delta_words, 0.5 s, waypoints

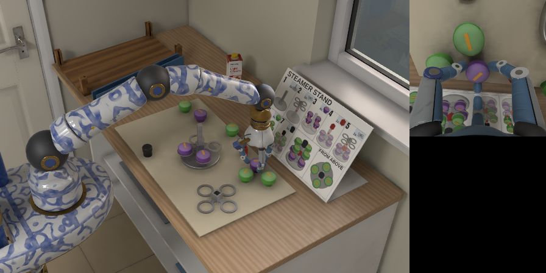R 162 1151 1294, 0 100 0, -15 0 99, 44, tips 0 -31 147, 26 15 146, -26 15 147. Camera 1192, 0 63 78, 100 0 0

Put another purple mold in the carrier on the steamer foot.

R left 21 up 44 away 26 cw 5 close 19t500513495i484490493m517490493
